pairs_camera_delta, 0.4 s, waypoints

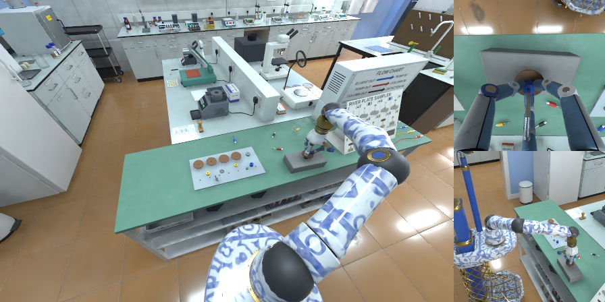R 425 4 858, 1 65 76, -97 -17 16, 15, tips 0 -17 146, 14 8 145, -12 7 145. Base. Camera 733, 0 -67 -74

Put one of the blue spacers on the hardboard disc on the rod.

position x=+0 y=-13 z=-14 grip=+6 thumb thumb_x=+0 thumb_y=-3 thumb_z=+0 index index_x=+2 index_y=+1 index_z=+0 middle middle_x=-3 middle_y=+2 middle_z=+0 | base forward=+0 left=+0 turn_left=+0.0
